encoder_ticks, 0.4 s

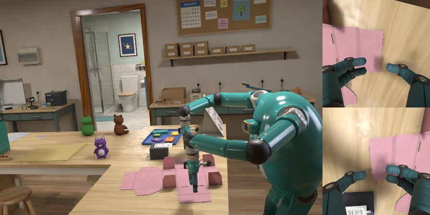R joints 76 66 -66 95 91 -82 -47, 491 -258 70, -1 8 -100, -3 100 8, 40, tips 0 -29 130, 12 27 130, -12 28 131. L joints 67 67 -55 98 87 -87 -44, 478 275 70, 0 -8 -100, -3 100 -8, 40, tips 0 29 130, 12 -28 130, -12 -28 131. Torso joints 477. Base. Camera 523 1587 732, 6 -98 -21, -100 -4 -8
2915,2799,1296,3127,3085,1114,1515,40,0,-29,130,12,27,130,-12,28,131,2814,2808,1426,3164,3036,1055,1546,40,0,29,130,12,-28,130,-12,-28,131,477,0,0,2048

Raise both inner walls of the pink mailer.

2852,2750,1270,3092,3019,1181,1511,40,0,-29,130,12,28,131,-12,27,131,2754,2762,1396,3128,2970,1124,1533,40,0,29,130,12,-28,130,-12,-28,130,477,0,0,2048
